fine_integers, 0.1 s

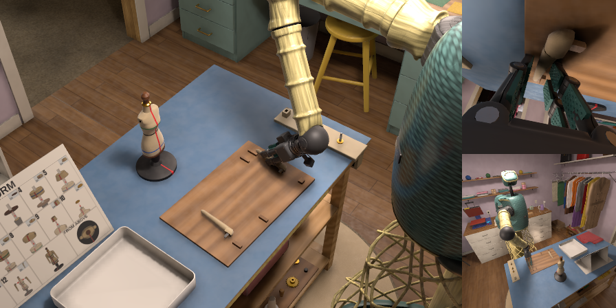R 460 -372 39, 51 -43 -75, 64 77 0, 27. Base. Camera 445 940 1400, 8 -69 -72, -100 -9 -2
45994,-37232,3918,8263,22934,-3192,2714,0,0,0

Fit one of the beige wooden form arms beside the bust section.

46381,-37590,3401,8231,22836,-3252,0,3,1,2
